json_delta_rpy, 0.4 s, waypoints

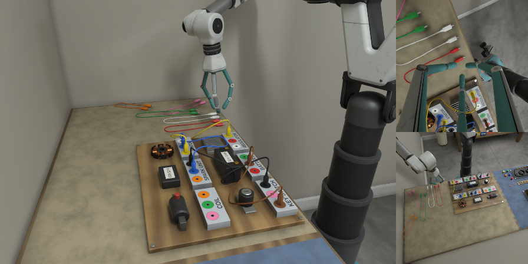R 175 -443 69, -15 3 -99, -31 95 8, 28, tips 0 -22 199, 15 9 200, -19 11 200. Base. Camera 785 384 474, -48 -76 -44, -85 53 0

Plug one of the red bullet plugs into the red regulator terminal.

{"arm": {"position": {"x": -3.1, "y": -9.9, "z": -63.7}, "rotation": {"roll": -0.1, "pitch": -0.3, "yaw": -6.6}, "thumb": {"thumb_x": 0.0, "thumb_y": -0.2, "thumb_z": 0.0}, "index": {"index_x": 0.0, "index_y": -0.1, "index_z": 0.0}, "middle": {"middle_x": -0.9, "middle_y": 0.4, "middle_z": 0.0}}, "base": {"forward": 0.0, "left": 0.1, "turn_left": 0.0}}
